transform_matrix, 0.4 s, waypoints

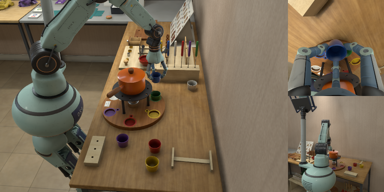R 454 224 117, 4 -8 -100, 34 -94 9, 46, tips 0 -31 146, 28 16 146, -27 15 146. Base. Camera 518 -928 882, -9 78 -62, 100 9 -3
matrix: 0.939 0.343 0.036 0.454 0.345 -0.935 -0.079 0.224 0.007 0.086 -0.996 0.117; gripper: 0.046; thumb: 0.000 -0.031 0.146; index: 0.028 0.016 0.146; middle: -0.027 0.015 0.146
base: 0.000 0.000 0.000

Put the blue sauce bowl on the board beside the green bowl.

matrix: 0.991 0.131 0.021 0.374 0.132 -0.987 -0.090 0.246 0.009 0.092 -0.996 0.099; gripper: 0.032; thumb: 0.000 -0.015 0.140; index: 0.009 0.003 0.137; middle: -0.008 0.005 0.137
